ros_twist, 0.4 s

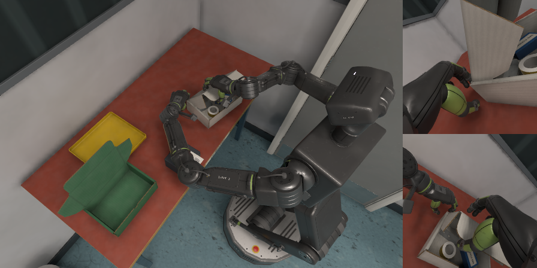R 522 55 1089, 29 2 -96, 96 4 29, 64, tips 15 8 125, 23 88 126, 6 87 125, -10 40 63, -21 39 57. L 653 103 943, 23 -36 -90, -49 76 -43, 34, tips 15 -22 124, 24 -70 126, 6 -71 125, -10 -40 66, -21 -39 59. Base. Camera 44 604 1969, 35 -37 -86, -68 -73 3

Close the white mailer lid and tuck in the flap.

right_twist: {linear: {x: 0.057, y: -0.004, z: 0.044}, angular: {x: -0.01, y: 0.55, z: -0.09}}
right_gripper: {position: 0.077}
right_thumb: {thumb_x: 0.000, thumb_y: -0.017, thumb_z: 0.000}
right_index: {index_x: 0.000, index_y: 0.005, index_z: 0.000}
right_middle: {middle_x: 0.000, middle_y: 0.008, middle_z: 0.000}
right_ring: {ring_x: 0.000, ring_y: -0.001, ring_z: 0.010}
right_little: {little_x: -0.001, little_y: -0.003, little_z: 0.010}
left_twist: {linear: {x: 0.000, y: 0.000, z: 0.000}, angular: {x: 0.00, y: 0.00, z: 0.00}}
left_gripper: {position: 0.034}
left_thumb: {thumb_x: 0.000, thumb_y: 0.000, thumb_z: 0.000}
left_index: {index_x: -0.003, index_y: -0.004, index_z: -0.003}
left_middle: {middle_x: 0.000, middle_y: 0.000, middle_z: 0.000}
left_ring: {ring_x: 0.000, ring_y: 0.000, ring_z: 0.000}
left_little: {little_x: 0.000, little_y: 0.000, little_z: 0.000}
cmd_vel: {linear: {x: 0.000, y: 0.000}, angular: {z: 0.000}}
